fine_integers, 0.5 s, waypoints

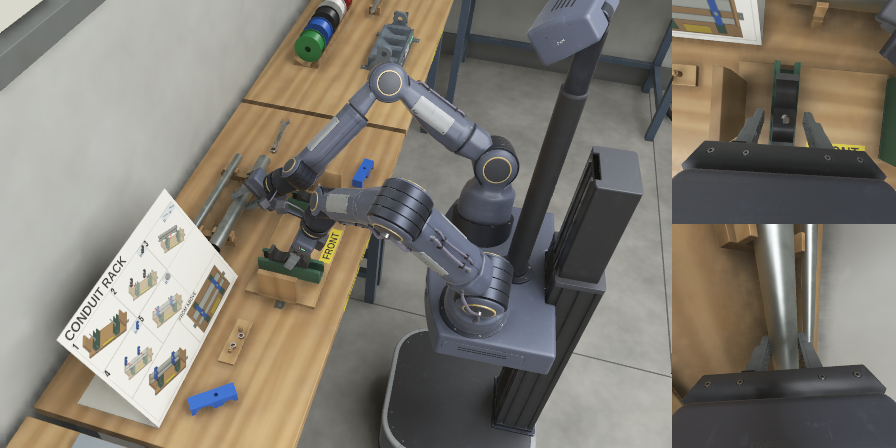R 706 -74 41, 76 -5 -64, 64 -4 77, 38. L 505 109 77, 40 -3 -92, -6 -100 0, 56. Base. Camera 193 1067 1245, 15 -67 -73, -97 -23 1
70607,-7419,4111,17459,16436,7646,3767,50518,10943,7653,30592,-955,6443,5565,0,0,0

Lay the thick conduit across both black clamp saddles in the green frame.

70169,-7283,6832,17597,16327,7685,2979,49607,12614,15801,30972,440,7398,5565,1,27,0
